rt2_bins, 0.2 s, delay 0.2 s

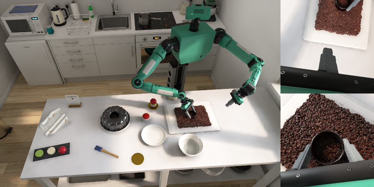R 529 -167 43, 51 35 -79, 56 -83 -1, 70. L 634 64 196, -10 -49 -87, -97 22 -1, 0. Base. Camera 1437 -870 1443, -66 18 -73, 29 96 -2

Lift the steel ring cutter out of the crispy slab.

0 128 128 133 129 127 128 114 128 128 128 128 128 128 255 128 128 128
